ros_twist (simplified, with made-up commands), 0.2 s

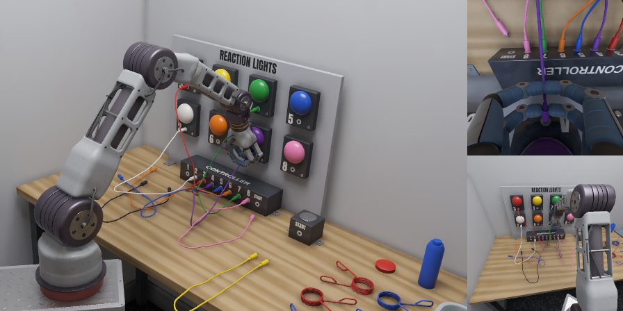R 706 -553 150, 19 -25 -95, 80 61 0, 0, tips 18 -5 128, 18 4 128, -18 11 129, -18 -11 129. Base. Camera -925 -73 893, 89 -24 -39, -23 -97 8

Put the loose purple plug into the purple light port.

twist: {linear: {x: 0.015, y: -0.018, z: 0.021}, angular: {x: 0.00, y: 0.00, z: 0.00}}
gripper: {position: 0.000}
thumb: {thumb_x: 0.000, thumb_y: 0.000, thumb_z: 0.000}
index: {index_x: 0.000, index_y: 0.000, index_z: 0.000}
middle: {middle_x: 0.000, middle_y: 0.000, middle_z: 0.000}
ring: {ring_x: 0.000, ring_y: 0.000, ring_z: 0.000}
cmd_vel: {linear: {x: 0.000, y: 0.000}, angular: {z: 0.00}}
